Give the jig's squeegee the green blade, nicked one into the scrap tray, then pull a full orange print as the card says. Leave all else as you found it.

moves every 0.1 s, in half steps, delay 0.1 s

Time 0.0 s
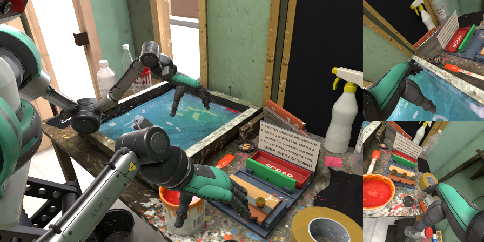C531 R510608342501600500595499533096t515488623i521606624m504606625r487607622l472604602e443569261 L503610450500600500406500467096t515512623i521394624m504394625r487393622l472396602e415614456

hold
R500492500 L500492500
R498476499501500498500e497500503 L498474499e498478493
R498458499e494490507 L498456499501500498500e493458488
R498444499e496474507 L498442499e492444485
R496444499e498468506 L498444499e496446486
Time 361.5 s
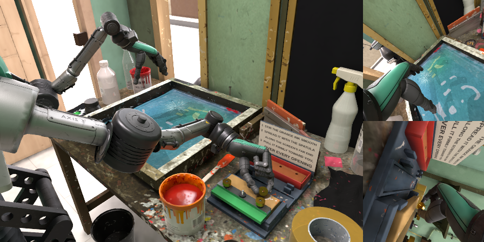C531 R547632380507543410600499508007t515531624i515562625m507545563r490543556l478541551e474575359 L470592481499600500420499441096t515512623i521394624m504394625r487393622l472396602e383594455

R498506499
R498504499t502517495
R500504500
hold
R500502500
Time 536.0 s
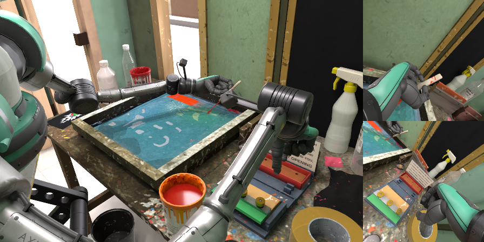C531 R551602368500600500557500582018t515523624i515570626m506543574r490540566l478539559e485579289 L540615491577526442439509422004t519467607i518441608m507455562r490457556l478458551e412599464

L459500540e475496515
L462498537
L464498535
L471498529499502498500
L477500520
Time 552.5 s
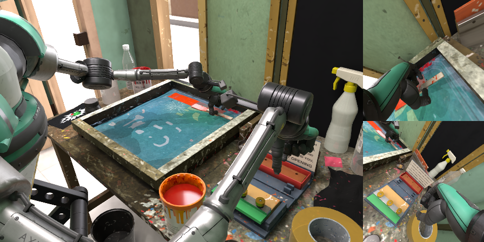C531 R551602368500600500557500582018t515523624i515570626m506543574r490540566l478539559e485579289 L530639494500600500430500429015t517474607i517432608m506457574r490460566l478461560e427583470

hold
hold
L500502500
L500506500
L502510499
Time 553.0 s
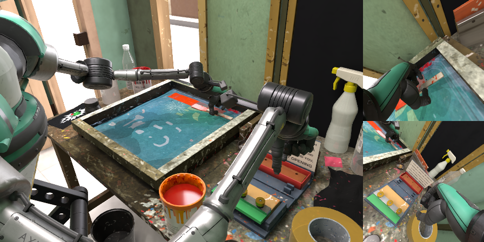C531 R551602368500600500557500582018t515523624i515570626m506543574r490540566l478539559e485579289 L530639494500600500430500429015t517474607i517432608m506457574r490460566l478461560e428583470

L502512499
L502510499
L501508498
L501506498
L498506499
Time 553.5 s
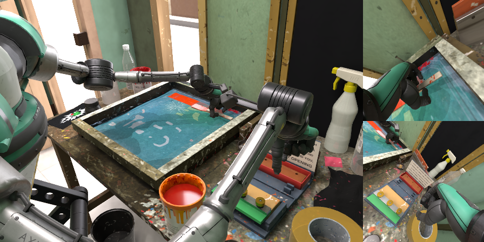C531 R551602368500600500557500582018t515523624i515570626m506543574r490540566l478539559e485579289 L531642494500600500430500429015t517474607i517432608m506457574r490460566l478461560e428583469

L498506499
L499506502
L500504500
L500506500
L500500500
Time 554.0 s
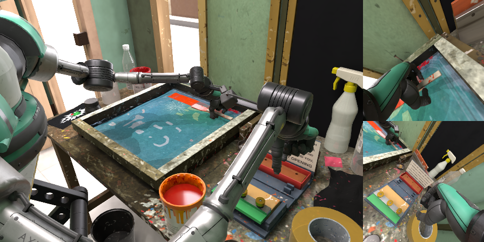C531 R551601368500600500557500582018t515523624i515570626m506543574r490540566l478539559e485579289 L531643494500600500430500429015t517474607i517432607m506457574r490460566l478461560e428584468

Li500500501
hold
hold
hold
hold
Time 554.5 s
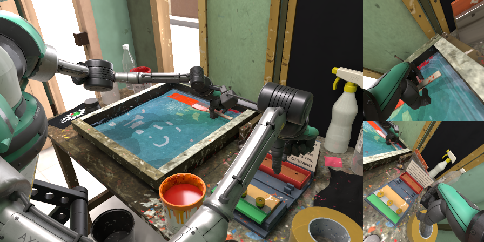C531 R551602368500600500557500582018t515523624i515570626m506543574r490540566l478539559e485579289 L531643494500600500430500429015t517474607i517433608m506457574r490460566l478461560e428584468

Lt500496499i500504500
Lt501495500i501505500
Li501505500
Lt500497500i500505500
Li500505500
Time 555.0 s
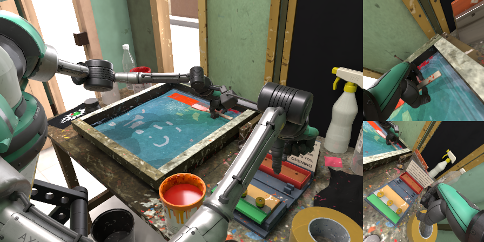C531 R551602368500600500557500582018t515523624i515570626m506543574r490540566l478539559e485579289 L531643494500600500430500429008t518470607i518437607m506457574r490460566l478461560e429584468

Lt500498500i500505500
Lt500501500i500501500
Lt501497499i501503499m500500499r500500499l501500499
L498502499t501495498i501505498m500500497r500500497l501500497
hold
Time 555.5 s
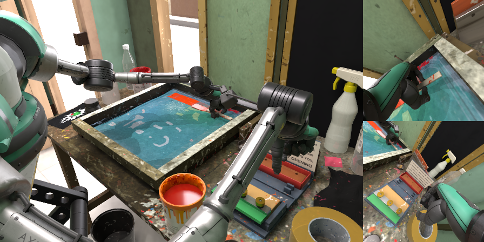C531 R551602368500600500557500582018t515523624i515570626m506543574r490540566l478539559e485579289 L531643494500600500430500429006t517469607i518441608m507457574r490460566l479461560e429584468

L500502500m500500497r500500497l501500497
Li501505498m500500497r500500497l501500498
Lt500495498m500500497r500500497l500500498
Li501506498m500500497r500500497l500500498
hold
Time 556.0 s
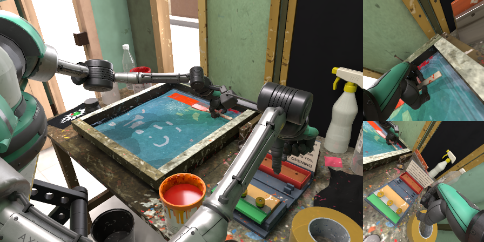C531 R551601368500600500557500582018t515523624i515570626m506543574r490540566l478539559e485579289 L531643494500600500430500429004t518468607i519441608m507457569r490460561l479461555e428584468

Lm500500497r500499497l500499498
hold
Lm500500497l500499498
hold
Lm500499498r499499499l500499499
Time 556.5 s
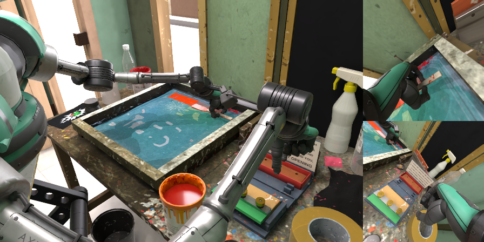C531 R551601368500600500557500582018t515523624i515570626m506543574r490540566l478539559e485579289 L531643494500600500430500429004t518468607i519441608m507456565r491459558l479460552e428584468

hold
hold
L500498500m500499500r500499499l500499499
L500494500
L500490500
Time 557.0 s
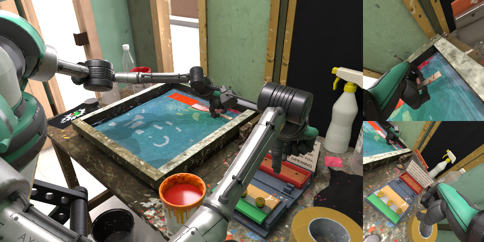C531 R551601368500600500557500582018t515523624i515570626m506543574r490540566l478539559e485579289 L531643494500600500430500429005t518468607i519441608m507455563r490458557l478458551e428584468

L500486500
hold
hold
L500498500
hold
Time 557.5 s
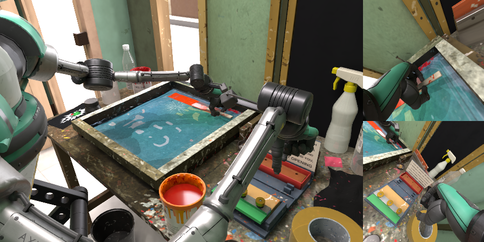C531 R551601368500600500557500582018t515523624i515570626m506543574r490540566l478539559e485579289 L530641494500600500430500429005t518468607i519441608m507455563r490458556l478458551e428583469

hold
hold
hold
hold
hold
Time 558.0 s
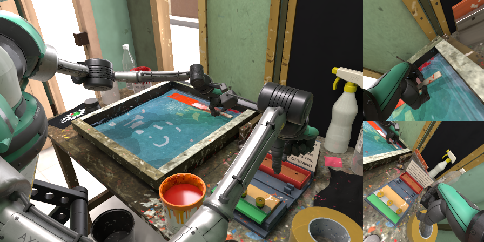C531 R551601368500600500557500582018t515523624i515570626m506543574r490540566l478539559e485579289 L531641494500600500430500429005t518468607i519441608m507455563r490458556l478458551e428583469

Lt500494497i501507496r500499500
Lt501490495i502511494m500500501l501501501
Lt501488494i502512493
hold
Lm500500499
